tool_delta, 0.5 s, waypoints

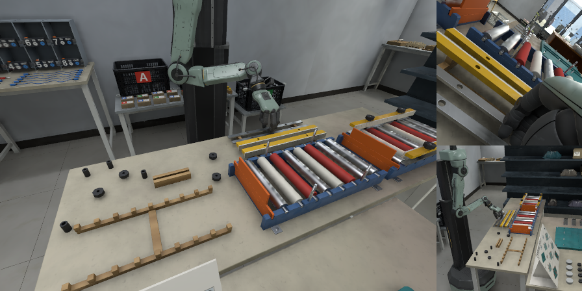R 235 458 778, 3 99 -9, 37 -10 -92, 25, tips 19 34 148, 30 78 150, 8 79 150, -13 48 80. Base. Camera 487, 1 59 81, 100 -2 0

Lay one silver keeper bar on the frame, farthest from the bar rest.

R500500503500500500492t500504500i500495500m500495500r500500500 B500500500
